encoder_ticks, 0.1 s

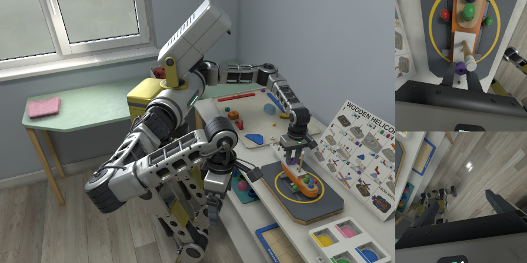R joints 131 82 -103 110 106 -114 30, 331 -400 340, 0 0 -100, 0 -100 0, 110. L joints 86 27 -97 85 87 -81 2, 487 104 112, 0 0 -100, -84 -55 0, 27. Torso joints 396. Base. Camera 476 -904 917, -30 77 -57, 94 34 -4
3544,2986,877,3301,3249,747,2395,110,3027,2351,941,3020,3039,1130,2075,27,396,0,0,2048

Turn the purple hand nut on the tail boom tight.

3542,2987,876,3302,3248,749,2395,110,3025,2353,941,3021,3037,1131,1767,17,397,0,0,2048
